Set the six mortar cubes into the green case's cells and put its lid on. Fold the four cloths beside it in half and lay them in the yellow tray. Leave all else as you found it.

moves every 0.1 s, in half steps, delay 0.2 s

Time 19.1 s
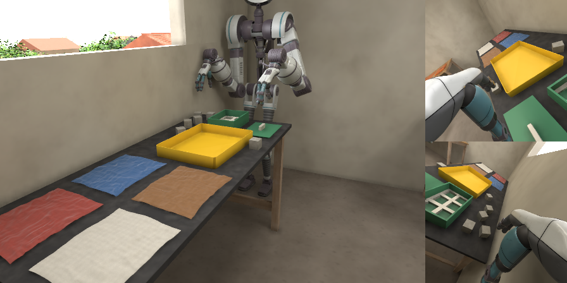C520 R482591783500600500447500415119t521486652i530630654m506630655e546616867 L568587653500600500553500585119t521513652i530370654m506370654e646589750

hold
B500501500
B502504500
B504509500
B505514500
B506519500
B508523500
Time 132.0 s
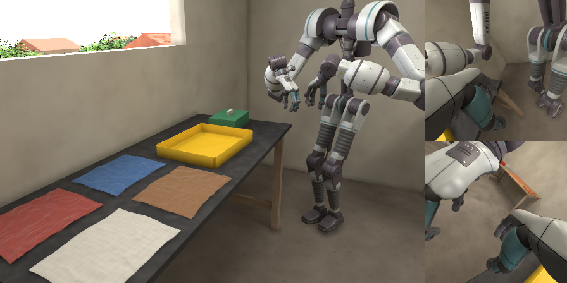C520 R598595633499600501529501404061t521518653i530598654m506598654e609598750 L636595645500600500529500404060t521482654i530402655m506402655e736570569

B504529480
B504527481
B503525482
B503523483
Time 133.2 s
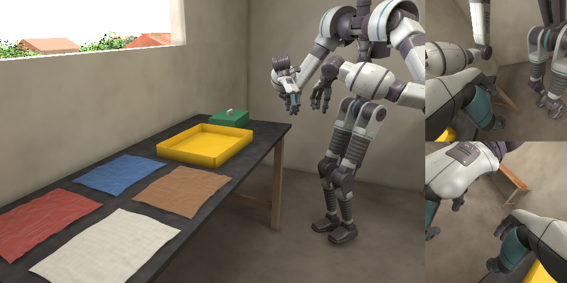C520 R596595619500600501514501401061t521518653i530598654m506598654e624598734 L636595625500600500514500401060t521482654i530402655m506402655e724570536

hold
B501501499
B502503499
B503505498
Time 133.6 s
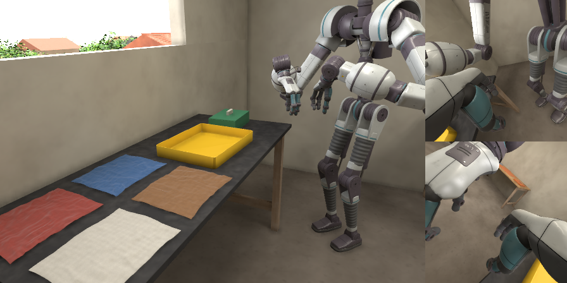C520 R596595618499600501513501401061t521518653i530598654m506598654e625598733 L636595623500600500513500401060t521482654i530402655m506402655e723570534

B505507497
B506509495
B508511494
B509513494
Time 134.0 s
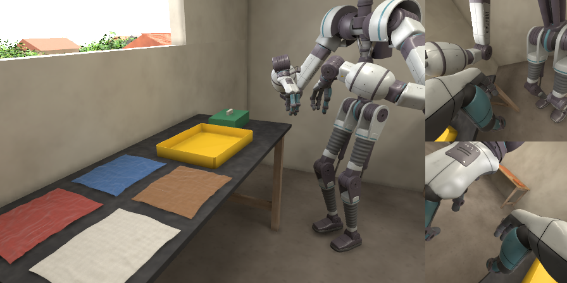C520 R595595617499600501512501401061t521518653i530598654m506598654e624598731 L635595622500600500513500401060t521482654i530402655m506402655e721570532

B511515493
B512516492
B513518491
B515520491
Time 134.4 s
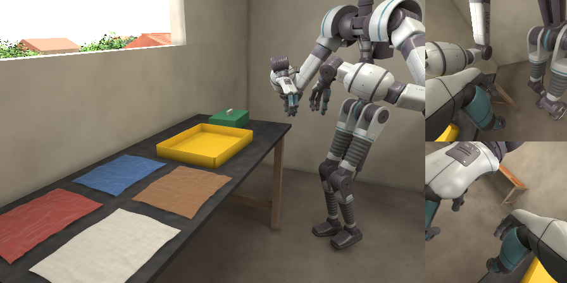C520 R592595613500600501511501401061t521518653i530598654m506598654e623598727 L632595618500600500511500401060t521482654i530402655m506402655e716570525

B516522490
B517523489
B518525487
B520527487
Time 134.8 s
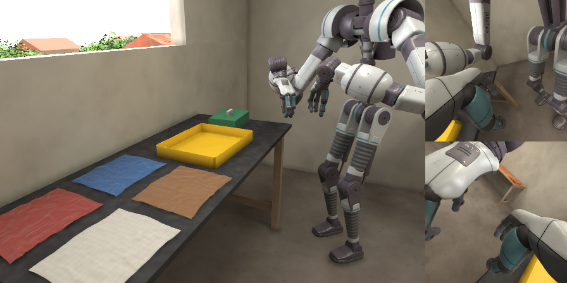C520 R588595607499600501508501400061t521518653i530598654m506598654e621598719 L627595610499600500508500400060t521482654i530402655m506402655e709570515

B521528486
B522529486
B523531485
B524533485
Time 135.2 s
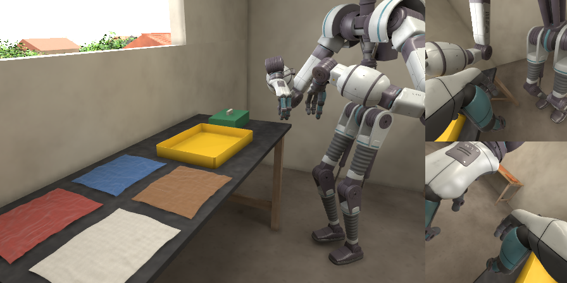C520 R580595597499600501504501400061t521518653i530598654m506598654e619598709 L620595599499600500504500400060t521482654i530402655m506402655e698570502

B525534484
B525534483
B526535482
B527536482
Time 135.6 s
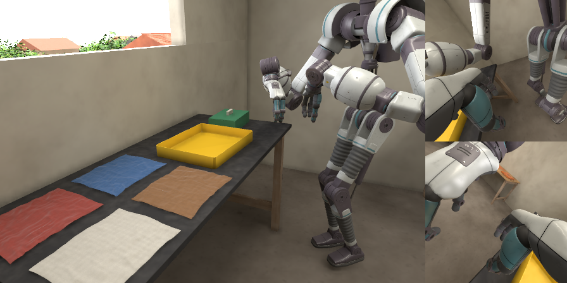C520 R572595588500600501500501400061t521518653i530598654m506598654e615598697 L612595588500600500500500400060t521482654i530402655m506402655e684570486

B528537482
B529538482
B529539481
B529540481
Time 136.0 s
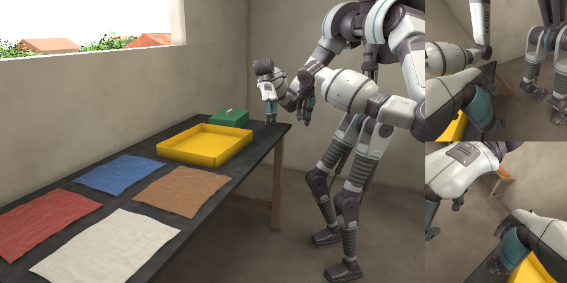C520 R560595576500600501494501400061t521518653i530598654m506598654e609598683 L599595574500600500494500400060t521482654i530402655m506402655e668570470

B530540481
B530540481
B530540480
B530541480
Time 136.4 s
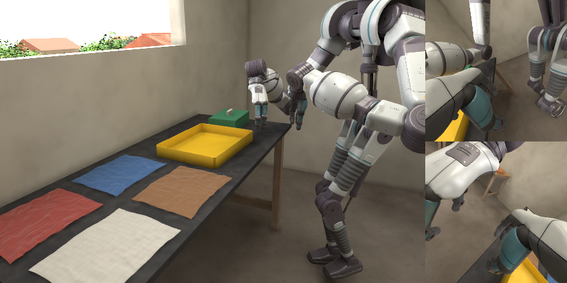C520 R547595564500600501488501401061t521518653i530598654m506598654e603598669 L587595560500600500489500401060t521482654i530402655m506402655e649570452

B531541480
B531541480
B531541480
B530541480
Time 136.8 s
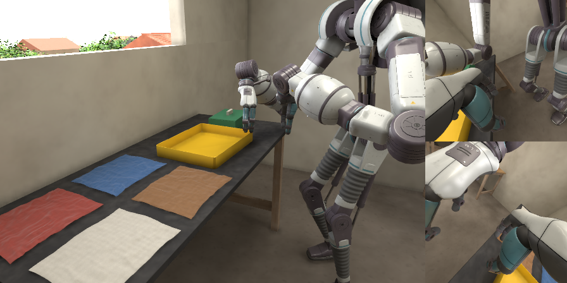C520 R534595554500600501482501402061t521518653i530598654m506598654e595598654 L573595547500600500483500401060t521482654i530402655m506402655e629570435

B530541480
B530540481
B530540481
B529539481
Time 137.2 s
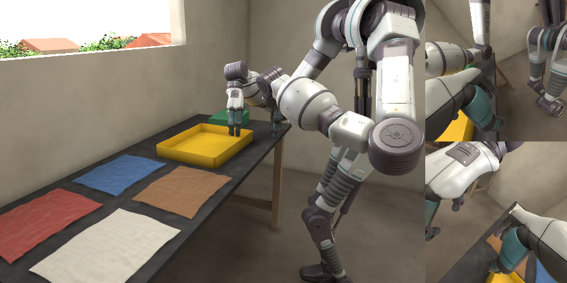C520 R519595543500600501476501403061t521518653i530598654m506598654e587598640 L558595534500600500477500403060t521482654i530402655m506402655e607570420

B529538481
B528538482
B528537482
B527536482
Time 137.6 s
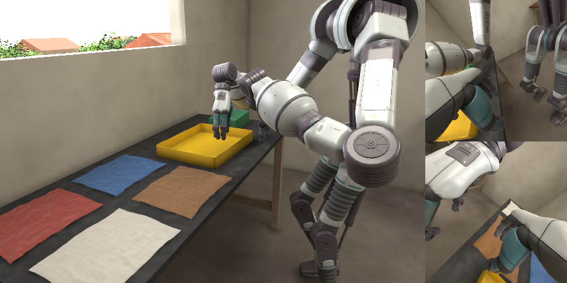C520 R505595534500600501471501404061t521518653i530598654m506598654e578598627 L543595523500600500471500404060t521482654i530402655m506402655e586570406

B526535483
B525534484
B524533484
B524532484
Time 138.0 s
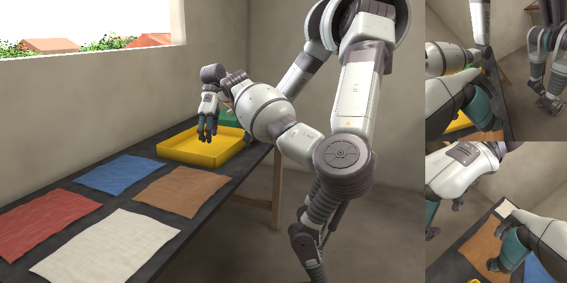C520 R491595527500600501466501406061t521518653i530598654m506598654e569598616 L529595513500600500466500406060t521482654i530402655m506402655e565570394

B523530485
B521529486
B520528487
B519526487
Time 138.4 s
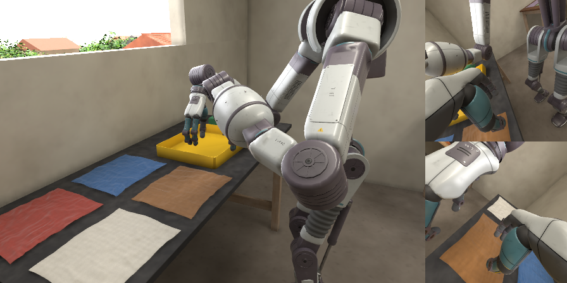C520 R480595521500600501462501407061t521518653i530598654m506598654e561598606 L517595507500600500463500407060t521482654i530402655m506402655e547570385

B518524488
B517523489
B516521490
B514519491
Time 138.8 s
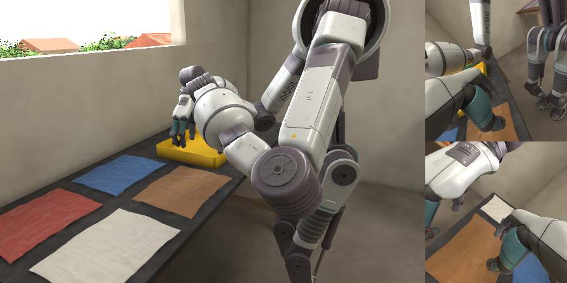C520 R469595516500600501458501409061t521518653i530598654m506598654e554598598 L505595500500600500459500409060t521482654i530402655m506402655e531570378

B513518492
B511516492
B510514493
B509512494
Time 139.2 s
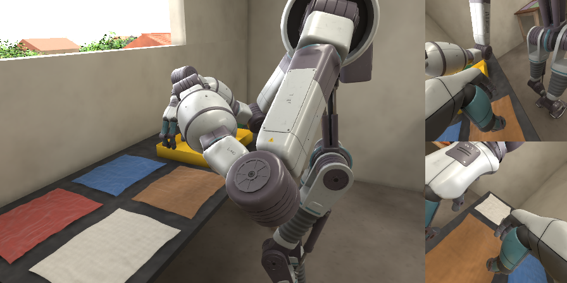C520 R461596513500600501456501410061t521518653i530598654m506598654e548598593 L497595496500600500456500410060t521482654i530402655m506402655e519570373

B508510495
B506508496
B504506497
B503504498
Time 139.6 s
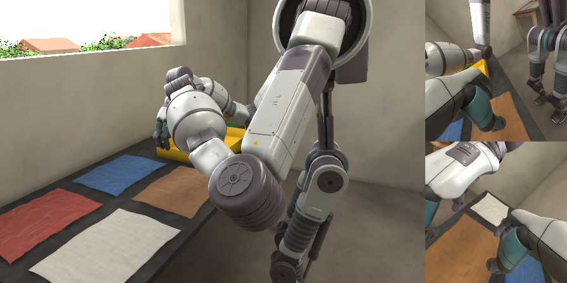C520 R455595511500600501454501411061t521518653i530598654m506598654e545598589 L491595493500600500454500411060t521482654i530402655m506402655e512570370

hold
hold
hold
R498508502 L496510501t500499500i500501500m500501500
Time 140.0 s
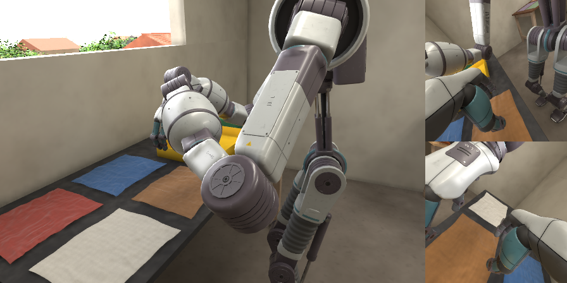C520 R454595511500600501453501412061t521518653i530598654m506598654e543598588 L489595492500600500454500411060t521482654i530402655m506402655e509570369

R493524503 L492526500
R489546504500502502500 L487546502500502500500
R487558506498504502500 L484558501502504500500t501500500i500499500
R487564506 L483564503t500501500i500499500
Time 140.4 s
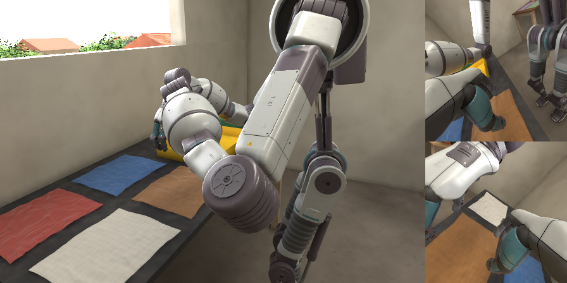C520 R453598511500600501453501412061t521518653i530598654m506598654e544598588 L488598493500600500454500411059t521482654i529403655m506402655e510571370

R486564507 L483564503500502500500m500499500
R489566506500502502500 L485566501500502500500
R489566506 L485566501500502500500
R491566504498502502500e526514491 L490566500500502500500
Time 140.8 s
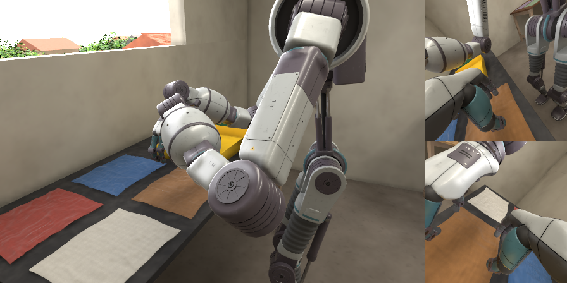C520 R450611512500600500452500412061t521518653i530598654m506598654e549600589 L485611493500600501452501412059t521482654i530402655m506402655e512574371

R493564503 L492562500
R498560502500502500500 L496558501
R498546502 L500548500
R502536500 L500536498
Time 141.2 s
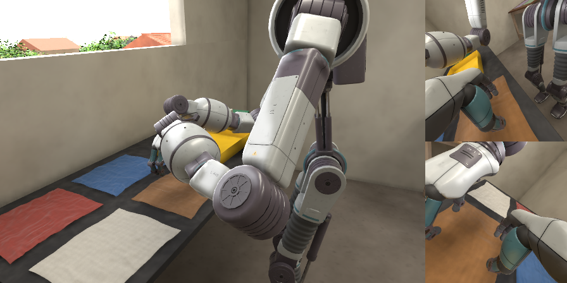C520 R448625513499600499451499413061t521518653i530598654m506598654e554603587 L482625493501600501451501413060t521482654i530402655m506402655e515577373

R502524500 L500522500
R500512500 L500512500
hold
hold
